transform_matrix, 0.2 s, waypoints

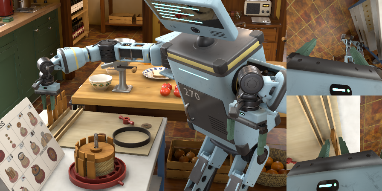R 492 -645 120, 1 0 -100, 67 -74 0, 30. L 306 411 310, -1 0 -100, 0 -100 0, 110. Base. Camera 1270 1205 944, -55 -75 -37, -81 59 0
right matrix: 0.743 0.669 0.010 0.492 0.669 -0.743 0.003 -0.645 0.009 0.004 -1.000 0.120; gripper: 0.030
left matrix: 1.000 0.000 -0.006 0.306 0.000 -1.000 0.000 0.411 -0.006 0.000 -1.000 0.310; gripper: 0.110
base: 0.000 0.000 0.000

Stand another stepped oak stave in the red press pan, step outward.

right matrix: 0.743 0.669 0.010 0.491 0.669 -0.743 0.003 -0.645 0.009 0.004 -1.000 0.120; gripper: 0.000
